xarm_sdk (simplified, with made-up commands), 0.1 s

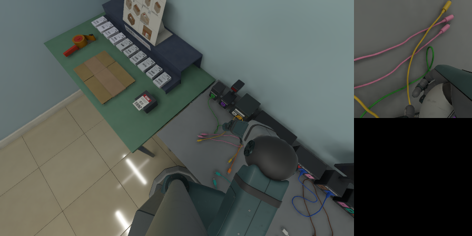R 204 588 69, 63 50 -60, -70 3 -71, 9, tips 17 29 106, 18 64 107, 6 43 75. Base. Head 107 69. Camera -76 227 903, -10 35 -93, 96 28 0
arm.set_servo_cartesian([203.9, 587.7, 69.2, -130.3, 21.7, -68.9])
arm.set_gripper_position(83)
arm.move_thumb(17.3, 29.3, 106.5)
arm.move_index(17.6, 64.1, 107.5)
arm.move_middle(6.2, 43.3, 74.5)
base.move(0.0, 0.0, 0.0)
head.move(106.6, 68.8)

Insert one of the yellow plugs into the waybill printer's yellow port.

arm.set_servo_cartesian([204.2, 587.5, 69.3, -130.2, 21.7, -68.9])
arm.set_gripper_position(85)
arm.move_thumb(17.3, 29.2, 106.5)
arm.move_index(17.5, 63.9, 107.4)
arm.move_middle(6.6, 43.5, 74.9)
base.move(0.2, 0.0, 5.4)
